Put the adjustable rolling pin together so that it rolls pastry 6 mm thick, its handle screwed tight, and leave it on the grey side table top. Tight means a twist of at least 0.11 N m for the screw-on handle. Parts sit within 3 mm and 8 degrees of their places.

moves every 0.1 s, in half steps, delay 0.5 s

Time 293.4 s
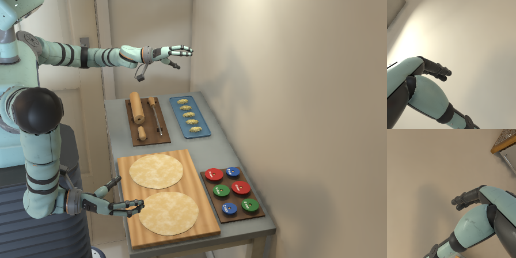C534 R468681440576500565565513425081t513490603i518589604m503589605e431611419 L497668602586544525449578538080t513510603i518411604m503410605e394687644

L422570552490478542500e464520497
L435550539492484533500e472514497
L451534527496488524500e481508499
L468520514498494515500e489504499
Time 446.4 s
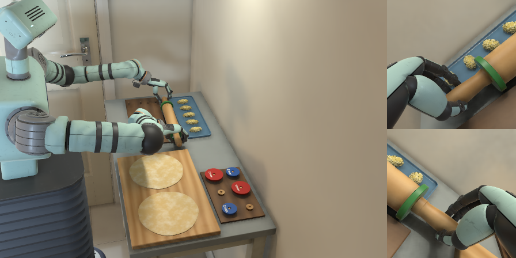C534 R494741577524594523594471521021t512523604i518555605m503556604e474679494 L476740656530595489406527478019t513477604i522447605m503445605e369711649

R500496498500500506500t505533486i499482494m500492498
hold
Li500522491m501512494
hold
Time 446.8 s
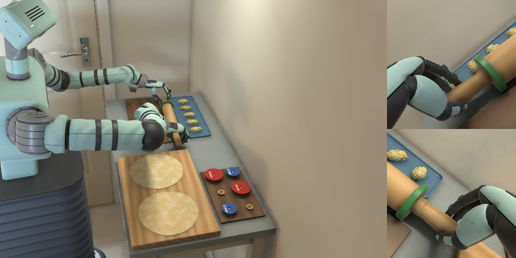C534 R494741578509598520597487521021t512522605i518555604m504555604e475676493 L476740656544589492411542479019t514477604i523446605m503444606e364716646

hold
Li494524489
hold
hold
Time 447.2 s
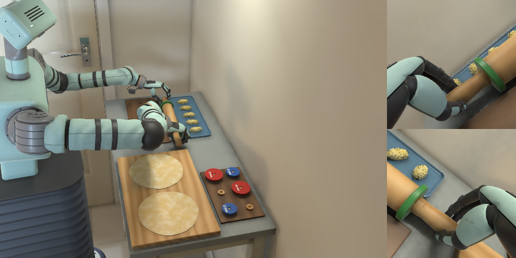C534 R494741578505598519597490521021t512522605i517555605m503556604e475675493 L476740656547588493413545480019t513476604i516446605m503444606e362718645

hold
Rt504526490i500484494m501493497 Lt503476491i496520492m500509496
Rt501511497i500494498m500497499 Lt501490498i498507498m500504499
Rt500499500i500501500m500501500 Lt500501500i501500500m500499500
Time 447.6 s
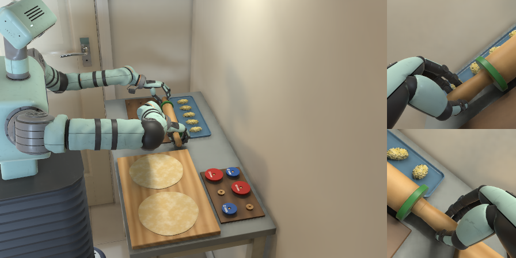C534 R494741578505598519597491521021t512522605i517555605m503556604e475675493 L475740656547588493413545480018t515476604i522447605m504444605e362717645

Rt500499500 Li501499500m500499500
Rt500499499i500502500m500502500 Lt501501500i501499500m500498500
Rt500499499i500502500m500503500 Lt500502500i500498500m500498500
Rt500495499i500505500m500505500 Lt500505500i500495500m500495500
Rt500492500i500509500m500508500 Lt499509500i500490499m500492500
Rt501494500i500506500m500505500 Lt499507500i497492499m500494499
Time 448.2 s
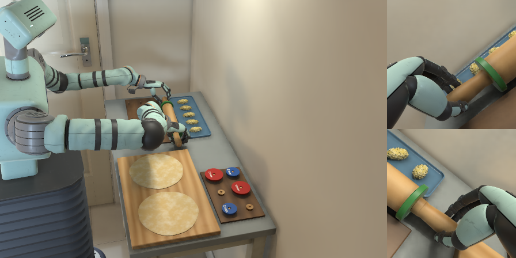C534 R494741578505598519597491521024t512520605i517556605m503557604e475675493 L475740656548588493413546480022t514478604i521445606m504443606e362717645

Rt501498500 Lt499504500
Li497499500
Rm500500501
hold
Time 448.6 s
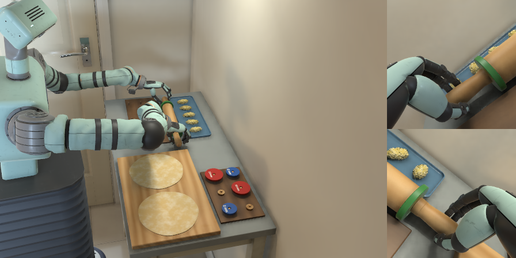C534 R494741578505598519597491521032t512517604i517560605m503561605e475675493 L476740656548588493413545480029t514481604i521441606m504439606e362718645

hold
R497498497502500485500 L501496498498500515500
R495498495507500471500 L501494498493500529500
R493498496508500467500 L502494500492500535500
R493500496508500465500 L504494499494500534500
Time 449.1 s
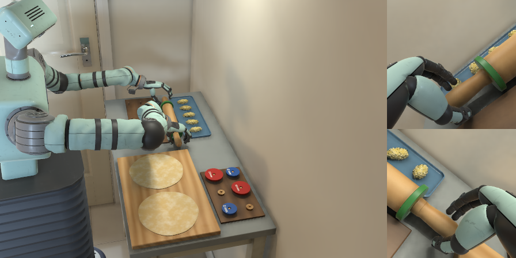C534 R494741578505598519597491521040t513513604i517565605m503565605e475675493 L476740656548588493413545480040t513487604i518434605m504434605e362718645

R493500498508500465500e492526510 L504492499492500535500
R491500498508498467500 L502492500494500532500
R493498498505498480500 L500494500497500519500
R497498497502500493500 L500494498
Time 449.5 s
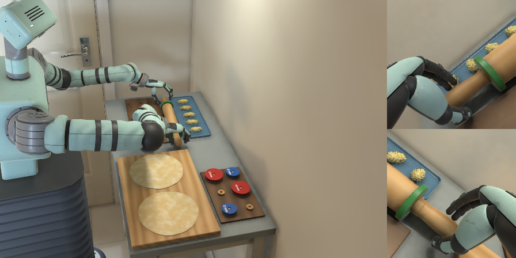C534 R494741577518596522595477521039t513513604i517565605m503565606e475677493 L476741656535593490408532478040t513487604i518435605m504434605e365715647

hold
hold
L500496498500500500500t500497500i500502500m499502500
R498496499 L500498498t500495500i500503500m499501500
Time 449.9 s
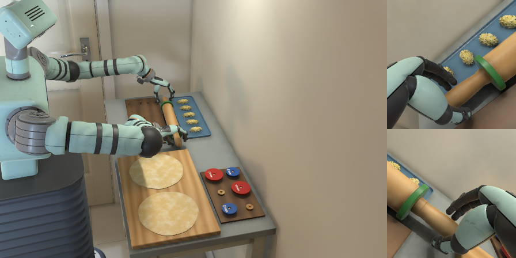C534 R494741577540587527587454520039t513513604i517565605m503565606e473683494 L476740656512598485403508477040t513487604i518435605m504434605e374707651

Lt501485498i500509499m500504500
Lt500497500i500502500m500501500
Lt499503500i500499500
Lt499507501
Li500498500
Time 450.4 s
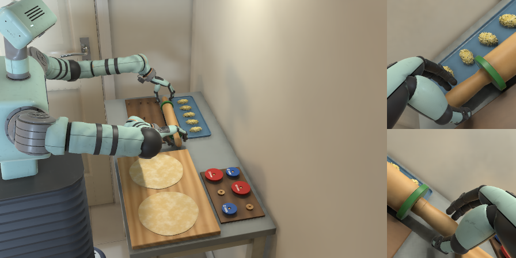C534 R494741577541587528586453519039t513513604i517565605m503565606e473684494 L476740656511598485403507477039t513487604i518435605m504435605e375706651

hold
hold
Rt500503501i500497501m500496500 Lt500496500i500503500m500503500
Rt500505501i500496501m500495500 Lt500494500i500504500m500504500
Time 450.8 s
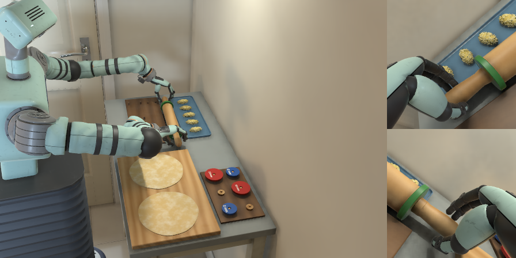C534 R494741578541587528586453519039t513513604i517565605m503565606e473684494 L476740656511598485403507477029t513480604i518439605m503437605e375706651

Ri500496500m500494499 Li500504500m500504500
Rt500505500i500494500m500494500 Lt500495500i500504500m500504500
Rt500505500i500494500m500495500 Lt500495500i500504500m500504500
Rt500505500i500495500m500495500 Li500504500m500504500
Rt500503500i500494500m500500499 Lt500494498i500503499m500501499
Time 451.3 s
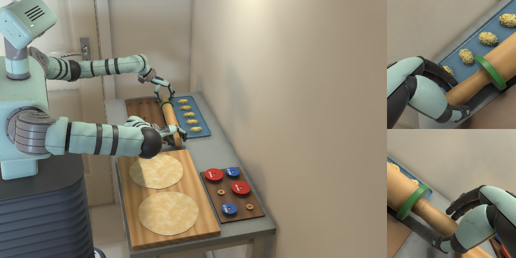C534 R494741578541587528586453519037t513515604i517564605m503563606e473684494 L476740656511598485403507477032t513483605i518439605m503438605e375706651

Rt500508498i500494499m500497499 Lt502482494i499510497m500505498
Rt501520494i500487496m500493498 Lt503471488i499517494m500509497
Rt503530487i499481492m501489496 Lt503470487i499519493m500511496
Rt503532486i499479491m501489495 Li500520492m501512496
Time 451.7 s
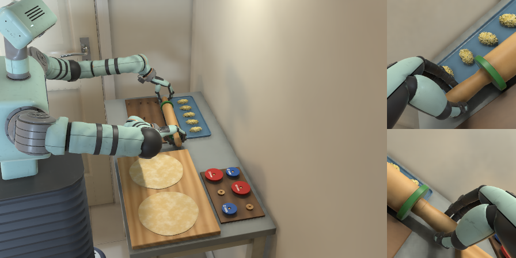C534 R494741578541587528586453519025t513520605i517558606m503557606e473684494 L476740656511598485403507477023t513478605i518443605m503442605e375706651

Rt503532486i499478491m500488495
hold
Rm500488496 Lt503470487i498519493
hold
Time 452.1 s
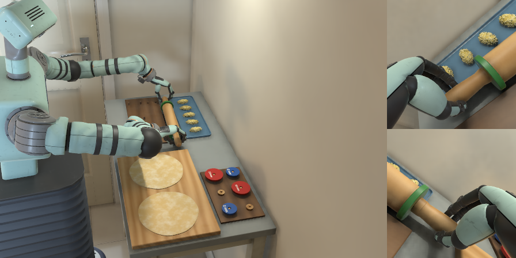C534 R494741578541587528586453519022t513522605i518556606m503556605e473684494 L476740656511598485403507477020t513475604i517444605m503442605e375706651

hold
R501496496498502507500 L497496497502500491500
R501496498496502516500 L495496497504500483500
R501496498495500520500e506476500 L493496498505500480500
R501496498495500522500 L495496497505500480500
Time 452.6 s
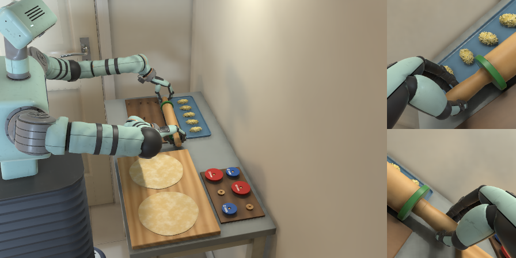C534 R493741578541587528586453519021t512522604i515555605m503555605e473684494 L476740656511598485403507477019t513476604i519444605m504443605e375706651

R503496497495500522500 L495496497505500478500
R503496497497500521500 L495496497505500478500t503472488i498521492
R501496498497500521500 L495496497505500478500
R501496496495500520500i502481493m501490496 L495498497505500480500t502473488i499522491m500514494
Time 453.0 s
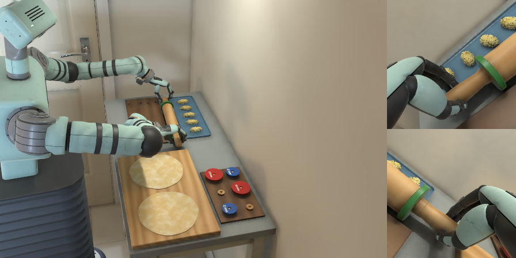C534 R494741578535590526589460520021t512522605i515555605m503555605e473682494 L476740656518597487404515478019t513475604i519444605m504442605e373708651

R501496496497500513500 L496500499503500487500
R500496498
hold
hold
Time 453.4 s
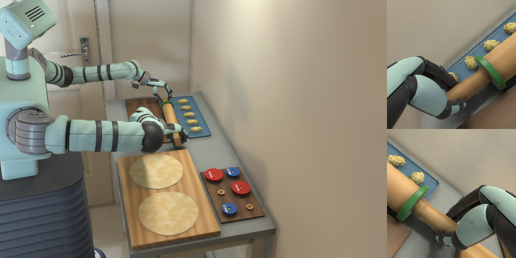C534 R494741578520595523594475521021t512521605i515554605m503554605e475678494 L475740656533594490407530478019t514474604i517443605m504441606e367712649

L500496498
hold
L500500498i498518493
hold
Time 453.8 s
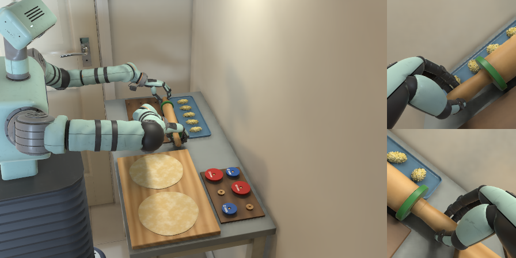C534 R494740577514597521596482522021t513521605i519554605m504554605e475677493 L475740656540591491410537479017t514473604i519444605m504442606e364715647

Rt502529488i498484494m500491497 Lt502477491i498515495m500510496
Rt501513497i499493498m500496499 Lt501490497i499506498m500504498
Rt500499500i501500500m500501500 Lt500501500i500499500m500499500
Rt500499500i501501500 Lt500501500i500499500m500499500
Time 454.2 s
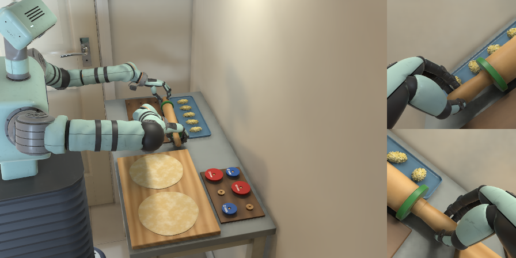C534 R494741578513597521596482522021t513521605i519554605m504554605e475677493 L475739656540591491410538479016t514473604i519446604m504443605e364714647

Rt500499500i501502500m500502500 Lt500502500i500499500m500499500
Rt500499500i500502500m500502500 Lt500502500i500499500m500498500
Rt500496499i500504500m500504500 Lt500505500i500496500m500496500
Rt500493499i499509500m500509500 Lt499511500i499490500m500492500
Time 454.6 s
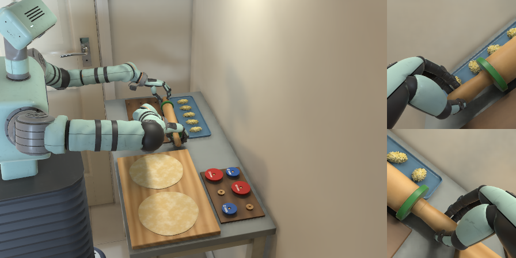C534 R494740578513597521596482522022t513520605i518554605m503555605e475677493 L475739656540591491410538479017t514474604i519445605m504442605e364714647

Rt500495499m500507500 Lt499511500i498489500m500495500
Rt500498500i499505500 Lt499506500i499495500
Li499500500
hold
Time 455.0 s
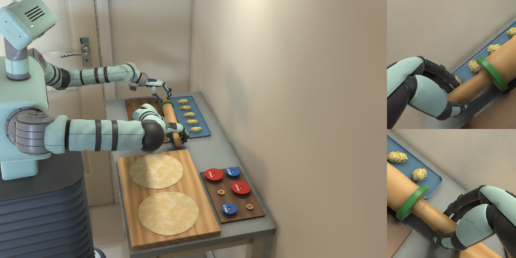C534 R494741578513597521596482522027t513518605i519557605m503557605e475677493 L475740656540591492410538479023t514477604i520443605m504440605e364715647

hold
R496476493 L491480498
R493456487 L481462499
R488444486 L475448500
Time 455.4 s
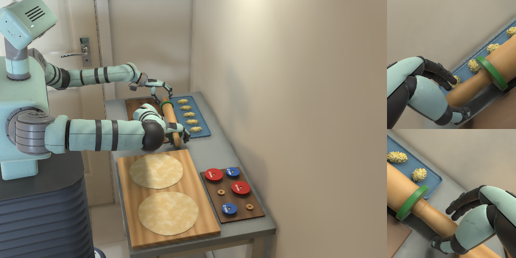C534 R494740578513597521596482522040t513513604i518565605m503565605e475676493 L475740656540591491410537479040t513487604i518434605m504434605e364715647

R484438487 L473440499
R480430484e504452491 L468432498
R473422484 L464424495
R469416483 L459418494
R467412483 L457414494
